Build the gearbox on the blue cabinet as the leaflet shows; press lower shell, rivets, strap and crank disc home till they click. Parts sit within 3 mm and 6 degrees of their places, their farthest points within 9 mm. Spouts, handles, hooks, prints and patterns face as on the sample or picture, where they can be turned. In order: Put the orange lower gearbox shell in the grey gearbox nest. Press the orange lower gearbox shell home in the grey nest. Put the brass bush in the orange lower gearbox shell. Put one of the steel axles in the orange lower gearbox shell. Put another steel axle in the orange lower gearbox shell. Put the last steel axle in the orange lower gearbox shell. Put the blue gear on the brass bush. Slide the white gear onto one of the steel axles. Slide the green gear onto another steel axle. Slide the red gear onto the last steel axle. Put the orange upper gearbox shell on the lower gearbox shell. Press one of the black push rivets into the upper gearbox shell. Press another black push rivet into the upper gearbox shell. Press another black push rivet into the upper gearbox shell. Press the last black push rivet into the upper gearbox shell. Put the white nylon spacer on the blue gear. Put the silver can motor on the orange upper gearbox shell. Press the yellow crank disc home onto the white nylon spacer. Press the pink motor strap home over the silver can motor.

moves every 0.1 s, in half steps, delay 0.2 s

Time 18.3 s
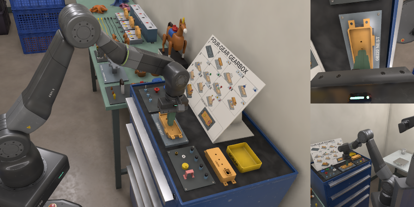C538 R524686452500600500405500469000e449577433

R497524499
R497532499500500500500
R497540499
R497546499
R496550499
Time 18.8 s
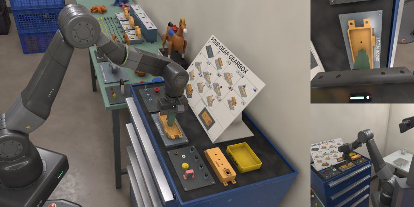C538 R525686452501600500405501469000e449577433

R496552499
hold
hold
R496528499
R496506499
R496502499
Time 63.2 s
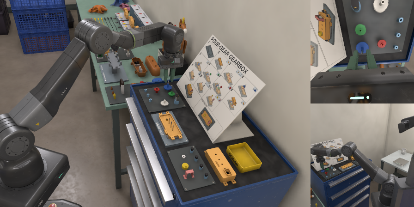C538 R525679521500600500405500469020e451600467

R497514499
R497506499
hold
hold
R497498499502500499480
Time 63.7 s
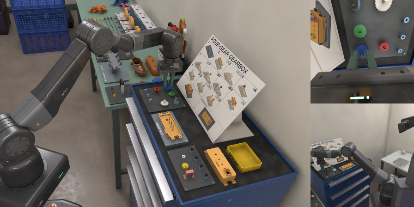C538 R525684520500600499405500469020e451602468

hold
R499498498500500500500
hold
R497498499
hold
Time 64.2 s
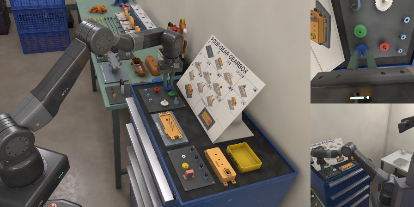C538 R525684520500600500405500469009e451601468

hold
hold
R497488499
R499478496
R498462494
R497452486
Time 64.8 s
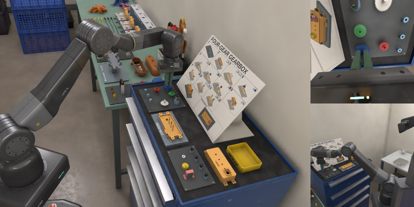C538 R525682520500600500405500469007e451601468

R495456460
R495472430
R495486411
R495496403
R494502401
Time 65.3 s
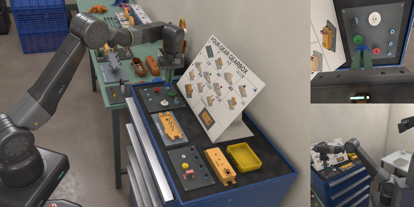C538 R524673509501600500405501469007e449593461

R492502401
R491500399
R493500399
R495502403
R495502409
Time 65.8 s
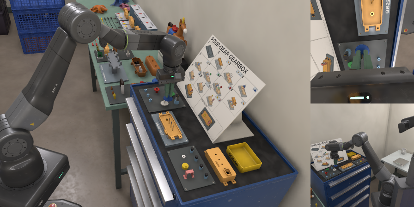C538 R523674482500600500405501469007e445580446

R495508422
R495514441
R497518465
R496518482
R498512494
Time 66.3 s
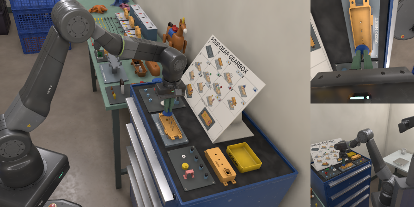C538 R522677462500600500405500469007e444575436

R497506499
hold
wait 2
R497500499
R497502499
R497506499
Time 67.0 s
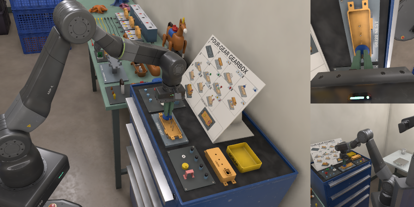C538 R522679461500600500405500469007e445575435

R497508499
R497510499
R497512499
R497512499
R497510499
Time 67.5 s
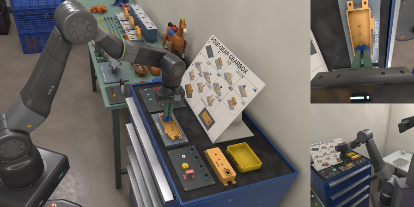C538 R522682461500600500405500469007e445576436

R497510499
hold
hold
R497504499
R497498499501500502511
hold
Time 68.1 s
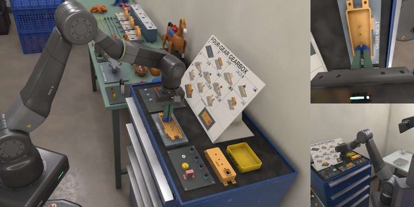C538 R522682461501600500405501469007e446576436

R497498499500500500500
hold
hold
hold
R497484499
R497468499
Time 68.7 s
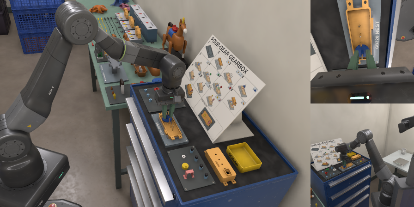C538 R522682461500600500405500469018e446576436

R497456505
R497456516500500500503
R494476546
R493498572
R493512587
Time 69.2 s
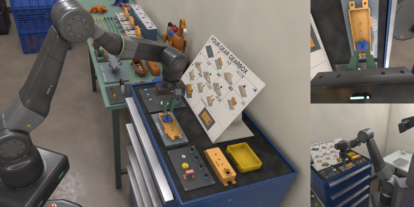C538 R522674462500600500405500469018e443574435

R494516589
R492518577
R493516561
R496516537
R498518518
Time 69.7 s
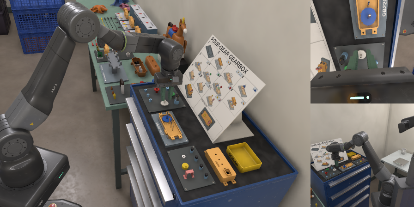C538 R520677485500600499405500469021e445580447

R497512505
R498506501
hold
hold
hold
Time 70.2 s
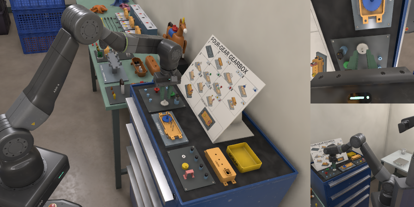C538 R520681490500600500405500469021e446583450

R497508497
R497518497
R497520497
R497514499
hold
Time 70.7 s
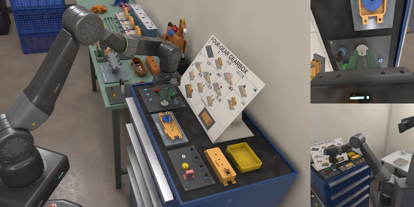C538 R520684490500600500405500469021e446584451

hold
R499498498500500500479
hold
hold
hold
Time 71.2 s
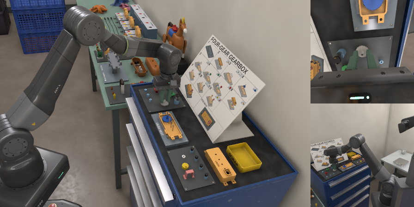C538 R520686490500600500405500469021e447585451

hold
hold
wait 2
R497490497
R497478497
R498458494
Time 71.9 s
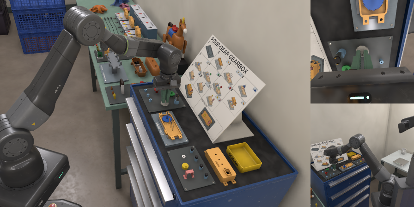C538 R520686490500600500405500469007e447585451

R499442485
R501434464
R503436440
R505456420
R507476409
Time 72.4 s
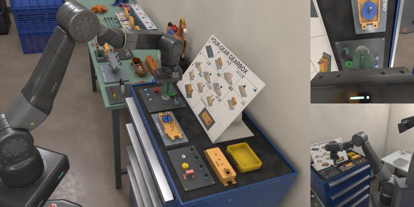C538 R521672485500600500405500469007e444580447

R509490406
R507498409
R506508424
R504516444
R502522468
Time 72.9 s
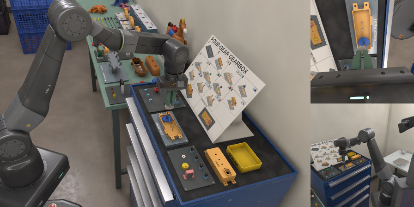C538 R523668460500600500405500469007e442573434

R499520485
R497512497
R496504499
R497500499
hold
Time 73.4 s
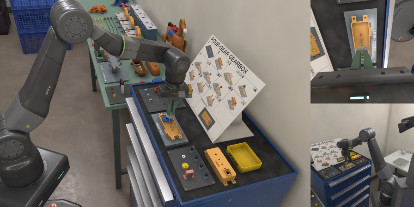C538 R524673455500600500405500469007e444573432

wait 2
R497500499
R497502499
R497504499
R497506499
R497508499
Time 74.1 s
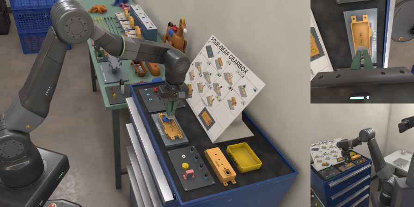C538 R524674455500600500405500469007e444573432

R499508498
R499508498
R497510497
R497510497
R497510499
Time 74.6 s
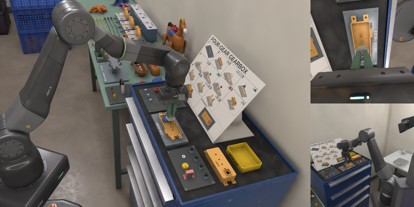C538 R524676455500600500405500469007e445574432

R497510499
R497510499
R497508499
R497508499
R497508499
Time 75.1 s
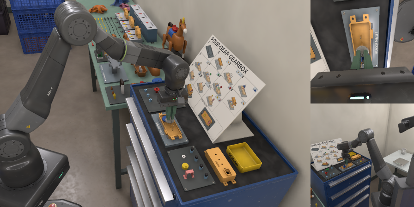C538 R524680455500600500405500469007e446575433

R497508499
R497508499
hold
R497500499
hold
